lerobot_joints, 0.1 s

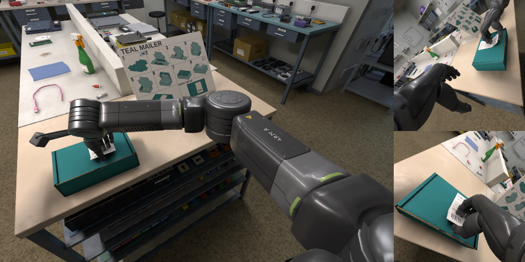R joints 83 8 -86 78 50 -76 68, 561 50 81, -5 0 -100, 100 8 -5, 27, tips 15 25 124, 21 68 125, 4 67 125, -12 68 122, -27 70 110. L joints 73 60 -60 78 103 -62 -35, 567 343 170, 13 -12 -98, -70 70 -17, 83, tips 15 2 125, 21 -96 126, 4 -95 125, -12 -96 122, -27 -95 107. Torso joints 328. Base. Head -27 42. Camera 76 -36 545, 65 -34 -68, -45 -89 1
{"right_j1.pos": 82.6, "right_j2.pos": 8.3, "right_j3.pos": -86.3, "right_j4.pos": 77.7, "right_j5.pos": 49.8, "right_j6.pos": -76.0, "right_j7.pos": 68.1, "right_grip.pos": 28, "right_thumb_x.pos": 14.9, "right_thumb_y.pos": 25.2, "right_thumb_z.pos": 124.3, "right_index_x.pos": 21.1, "right_index_y.pos": 67.6, "right_index_z.pos": 124.9, "right_middle_x.pos": 4.4, "right_middle_y.pos": 67.4, "right_middle_z.pos": 125.3, "right_ring_x.pos": -12.3, "right_ring_y.pos": 68.4, "right_ring_z.pos": 121.7, "right_little_x.pos": -27.3, "right_little_y.pos": 70.4, "right_little_z.pos": 109.6, "left_j1.pos": 73.4, "left_j2.pos": 60.4, "left_j3.pos": -59.6, "left_j4.pos": 77.7, "left_j5.pos": 103.3, "left_j6.pos": -62.3, "left_j7.pos": -35.1, "left_grip.pos": 86, "left_thumb_x.pos": 15.0, "left_thumb_y.pos": 2.3, "left_thumb_z.pos": 124.5, "left_index_x.pos": 20.7, "left_index_y.pos": -95.7, "left_index_z.pos": 126.0, "left_middle_x.pos": 4.1, "left_middle_y.pos": -95.4, "left_middle_z.pos": 125.5, "left_ring_x.pos": -12.4, "left_ring_y.pos": -96.0, "left_ring_z.pos": 121.6, "left_little_x.pos": -27.2, "left_little_y.pos": -94.7, "left_little_z.pos": 107.1, "t1.pos": 327.9, "forward.pos": 0.0, "left.pos": 0.0, "turn_left.pos": 0.0, "pan.pos": -27.0, "tilt.pos": 41.9}

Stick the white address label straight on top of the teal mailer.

{"right_j1.pos": 82.2, "right_j2.pos": 8.6, "right_j3.pos": -86.7, "right_j4.pos": 78.5, "right_j5.pos": 49.6, "right_j6.pos": -76.2, "right_j7.pos": 68.6, "right_grip.pos": 43, "right_thumb_x.pos": 14.9, "right_thumb_y.pos": 19.3, "right_thumb_z.pos": 124.3, "right_index_x.pos": 21.1, "right_index_y.pos": 76.4, "right_index_z.pos": 126.0, "right_middle_x.pos": 3.3, "right_middle_y.pos": 77.2, "right_middle_z.pos": 125.2, "right_ring_x.pos": -12.3, "right_ring_y.pos": 73.8, "right_ring_z.pos": 121.7, "right_little_x.pos": -27.3, "right_little_y.pos": 75.8, "right_little_z.pos": 109.6, "left_j1.pos": 73.4, "left_j2.pos": 60.4, "left_j3.pos": -59.6, "left_j4.pos": 77.6, "left_j5.pos": 103.3, "left_j6.pos": -62.4, "left_j7.pos": -35.1, "left_grip.pos": 87, "left_thumb_x.pos": 15.0, "left_thumb_y.pos": 2.2, "left_thumb_z.pos": 124.6, "left_index_x.pos": 20.6, "left_index_y.pos": -95.7, "left_index_z.pos": 126.0, "left_middle_x.pos": 4.1, "left_middle_y.pos": -95.6, "left_middle_z.pos": 125.5, "left_ring_x.pos": -12.4, "left_ring_y.pos": -96.2, "left_ring_z.pos": 121.6, "left_little_x.pos": -28.1, "left_little_y.pos": -96.7, "left_little_z.pos": 106.2, "t1.pos": 327.7, "forward.pos": -0.2, "left.pos": 0.0, "turn_left.pos": 0.0, "pan.pos": -26.9, "tilt.pos": 42.0}
